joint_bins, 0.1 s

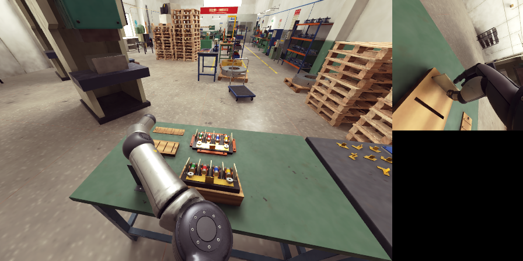R joints 101 34 -57 46 97 -51 -91, 505 -624 913, 3 -18 -98, 99 -9 5, 10, tips 12 23 104, 13 56 106, 6 36 62, -9 34 55. Torso joints 771. Base. Head -80 38. Camera 66 -88 1456, 14 -78 -62, -98 -17 0

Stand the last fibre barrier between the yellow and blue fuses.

128 128 128 128 128 128 128 32 128 128 128 128 128 128 128 128 128 128 128 128 128 128 128 128 128 128
